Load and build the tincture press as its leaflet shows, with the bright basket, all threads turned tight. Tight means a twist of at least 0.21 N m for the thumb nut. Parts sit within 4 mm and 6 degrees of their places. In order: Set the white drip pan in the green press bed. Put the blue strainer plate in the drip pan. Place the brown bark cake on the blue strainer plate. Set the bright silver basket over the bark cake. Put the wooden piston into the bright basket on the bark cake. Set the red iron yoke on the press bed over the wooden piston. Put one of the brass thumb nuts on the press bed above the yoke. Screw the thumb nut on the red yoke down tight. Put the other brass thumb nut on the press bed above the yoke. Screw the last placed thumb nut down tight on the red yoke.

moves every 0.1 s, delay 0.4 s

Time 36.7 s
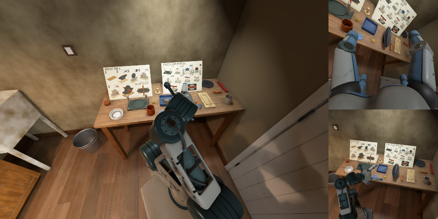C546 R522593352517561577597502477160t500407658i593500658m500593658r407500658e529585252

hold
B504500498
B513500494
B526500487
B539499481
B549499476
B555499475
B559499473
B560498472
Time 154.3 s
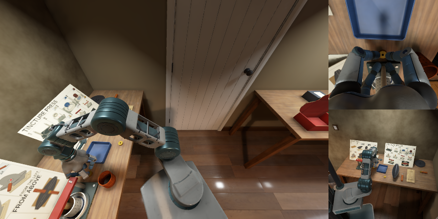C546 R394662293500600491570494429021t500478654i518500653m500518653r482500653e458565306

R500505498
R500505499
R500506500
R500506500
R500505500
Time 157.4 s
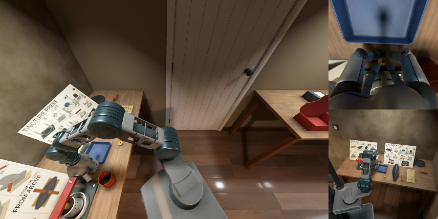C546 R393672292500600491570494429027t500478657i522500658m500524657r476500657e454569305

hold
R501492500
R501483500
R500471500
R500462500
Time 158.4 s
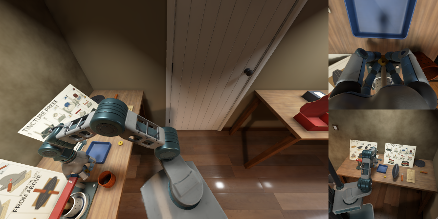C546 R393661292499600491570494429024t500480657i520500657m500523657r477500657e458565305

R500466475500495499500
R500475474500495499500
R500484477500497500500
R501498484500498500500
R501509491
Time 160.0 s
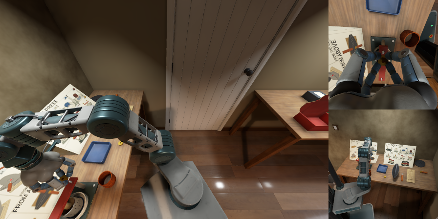C546 R394630277501600492575494434024t500480657i520500657m500522657r478500656e462558299

R500505500m498487494r513501494
R500505501m498487494r513501494
R500506500m498487494r513501494
R500506500m498487494r513501494
R500506500m498487494r513501494
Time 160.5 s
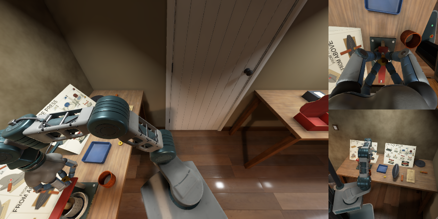C546 R394634277501600491575493434024t500480657i520500657m500522657r478500656e462558299

R501505500m498487494r513501494
R500505500m498487494r513501494
R500505500500500501500m498487494r513501494
R500506500m498487494r513501494
R501505500m498487494r513501494
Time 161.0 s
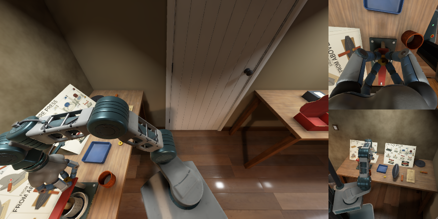C546 R394637277501600491575493434024t500480657i520500657m500522657r478500656e462559299

R500504500m498487494r513501494
R500504500i489501495m498487494r513501494
R500500500i489501495m498487494r513501494
Ri489501495m498487494r513501494
Ri489501495m498487494r513501494
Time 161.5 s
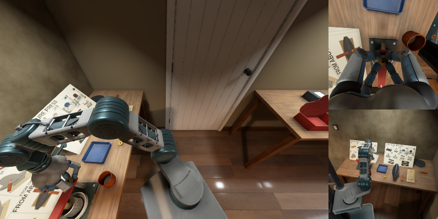C546 R393640277500600491575494434024t500480657i520500657m500522657r478500656e462559299

Ri489501495m498487494r513501494
Ri489501495m498487494r513501494
Ri489501495m498487494r513501494
R500500500500502500500i489501495m498487494r513501494
R500501500500509500500i489501495m498487494r513501494
R501501500500516500500i489501495m498487494r513501494
R501501500500519500500i489501495m498487494r513501494
R501501500500519500500i489501495m498487494r513501494
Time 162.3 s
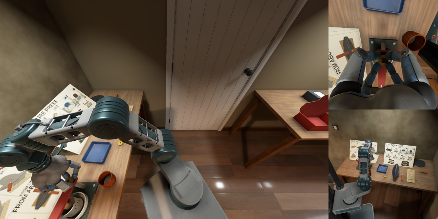C546 R394639277500600491575494434024t500480657i520500657m500522657r478500656e462559299

R501501500500519500500i489501495m498487494r513501494
R501501500500519500500i489501495m498487494r513501494
R500501500500519499500i489501495m498487494r514501494
R500501500500519500500i489501495m498487494r514501494
R501501500500519500500i489501495m498487494r514501494
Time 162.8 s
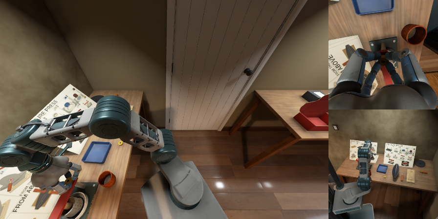C546 R394639277498600491555494417024t500480657i520500657m500522656r478500656e463558299

R501501500500519500500i489501495m498487494r513501494
R500501500500519500500i489501495m498487494r514501494
R500501500500516500500i489501495m498487494r514501494
R500501500500509500500i489501495m498487494r514501494
Ri489501495m498487494r514501494
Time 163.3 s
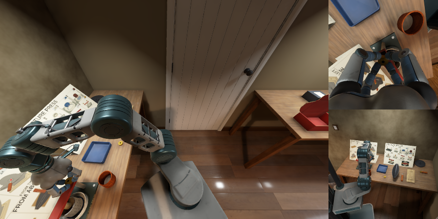C546 R394639277495600493523494403024t500480657i520500657m500522657r478500656e465556298

Ri489501495m498487494r514501494
Ri489501495m498487494r514501493
R500500500t500506498i489501495m498487494r514501493
Ri489501495m498487494r514501493
Ri489501495m498487494r513501494
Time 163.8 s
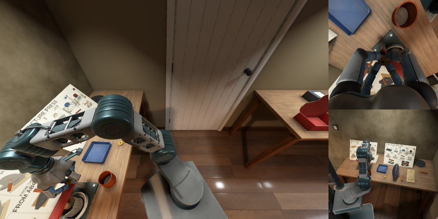C546 R394639277493600494501494400024t500480657i520500657m500522656r478500656e466556298

Rm497487494r514501494
R500500500i489501495m497487493r514501493
Ri489501495m497487494r514501493
Ri489501495m497487494r514501493
Ri489501495m497487494r514501493
Rt500506498i491501496m498489495r512501495
Rt500502499i496500498m499495498r505500498
Rt500499500i501500500m500501500r499500500
Rt500497500i503500500m500503500r497500500
Rt500495500i504500500m500504500r496500500
Ri504500500m500504500r496500500
Rt500496500i504500500m500502500r498500500
hold
Rt500498500i502500500r499500500
R500500500500497499500m500501500
R500501500501493499500m500501501
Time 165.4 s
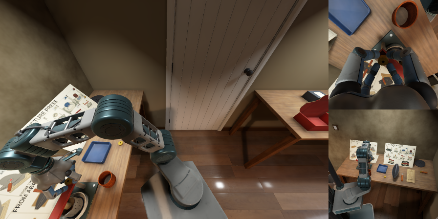C546 R394639277493600494502494400034t500474657i525500657m500527657r473500657e466556298

R500501500501489499500
R500501499502485499500i501500500
R500500500503483498500
R499500499503483498500
R499500500502483498500r500500501
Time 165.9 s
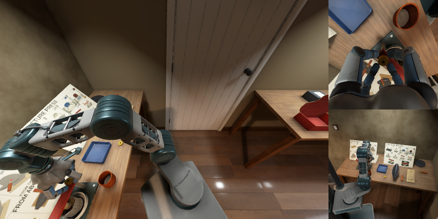C546 R394640277495600494508495400037t500472657i528500657m500528657r472500657e465556297

R500500500502484499500
R500500500502487499500
R500500499502491499500
R500500500501495499500
hold
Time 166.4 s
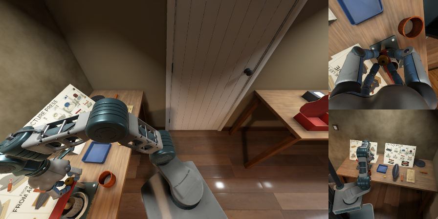C546 R394640277499600497538498408038t500472657i528500657m500528658r472500657e462557296

hold
hold
R500500500500501500500t500504501i496500501m500495500r506500500
R500500500500502500500
R500500500500503500500t500505500i496500500m500494500r506500500
R500500500500506500500t500506500i494500500m500494500r506500500
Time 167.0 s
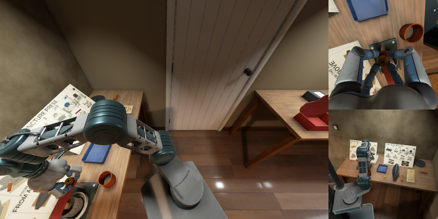C546 R394640277501600499549499413038t500472657i528500657m500528658r472500658e461558295

R500500500500523500500t500506500i494500500m500494500r501500500
R501500500500542500500t500501500i495500500m500499500
R501500500501552500500t500505498i495500498m500493497r508500497
R500501500501554500500t500513494i484500492m500482491r521500491
R500500500500554500500t500519490i475500485m500472484r530500483
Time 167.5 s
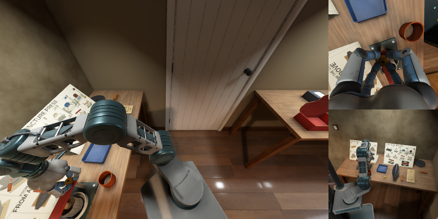C546 R394640277501600499544499410026t500477658i524500658m500523658r477500658e461558295

R500500501500553500500t500521488i471500482m500469481r532500480
R500500501500553499500
R500499501500554499500r531500481
R500499501500554500500
R500499501500553500500
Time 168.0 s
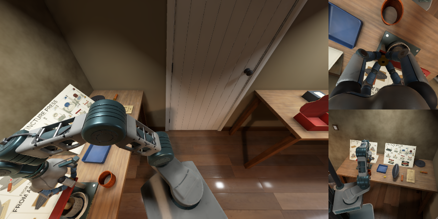C546 R394640277500600500458500409022t500480658i520500657m500521658r479500658e462557294

R500499501500553500500
R500499501500554499500
R500499501500554499500
R501499501500554500500
R501499501500553500500
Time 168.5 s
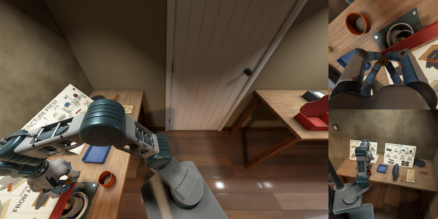C546 R394640277500600499401500484022t500480657i520500657m500521658r479500658e461555293

R501499501500553500500e500500500
R501499501500554499500
R501499501500554499500
R501499501500553499500
R501499501501553500500
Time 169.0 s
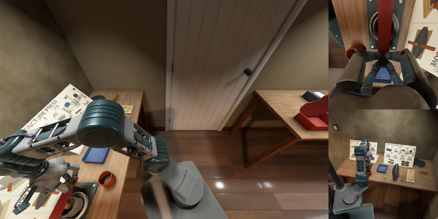C546 R394640277500600499432501574022t500480657i520500657m500521658r479500658e461554291

R501499501501554500500
R501499501500554500500
R501499501500553500500
R501498501500550500500
R501498501500532500500
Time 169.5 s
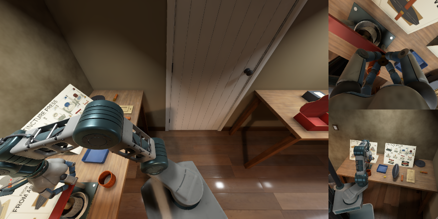C546 R394640276500600499524500597022t500480657i520500657m500520657r479500658e461554289

R501499500500512500500
hold
hold
R501498500500498500500t500515492i478500487m499477487r524500487
R501498500500494500500t500505498i492500497m500492497r508500497
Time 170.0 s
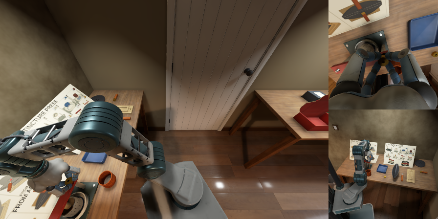C546 R394640277500600499589500545022t500480657i520500657m500520657r479500658e462553287

R501499500500476500500t500499500i501500500m500501500r499500500
R501499500500457500500t500497500i503500500m500503500r497500500
R501499500500447500500t500496499i505500499m500505499r495500499
R501500500499446500500t500494499i506500499m500506499r494500499
R501500500499446500500m500504500r496500500
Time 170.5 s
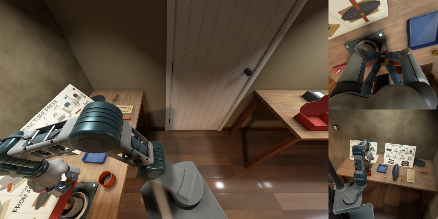C546 R394640277500600499588500547023t500479657i520500657m500521658r479500658e462553287

R500500501500446501500t500498500i502500500r498500500
R500500500500446501500
R500500500500446500500
R500500500500446500500
R500500500499446500500
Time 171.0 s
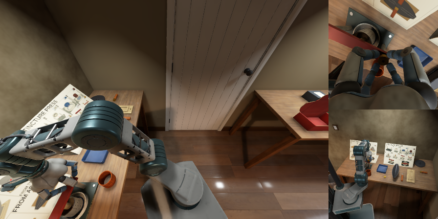C546 R394640277501600499519501598036t500472657i527500657m500527657r472500658e461553289

R500500500499446500500
R500500500500445500500
R500500500500445500500
R500500500500446500500
R500500500500446500500
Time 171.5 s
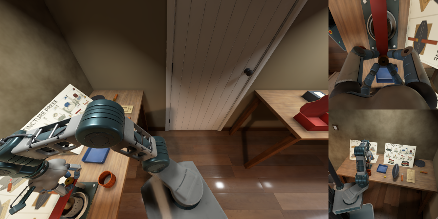C546 R394640277500600499427501569037t500472657i528500657m500528658r472500658e462554291

R500500500500446501500
R501500500499446500500
R501500500499446500500
R500500500500446500500
R500500500500446501500
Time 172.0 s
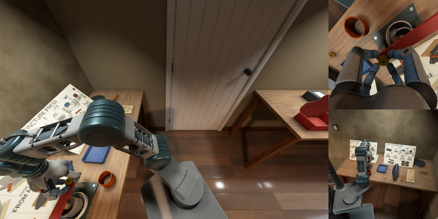C546 R394640277501600500403500476037t500472657i528500657m500528658r472500658e461556292

R500500500500446501500
R500500500500446500500
R500500500500446500500
R500500500500446500500
R500499501500446501500
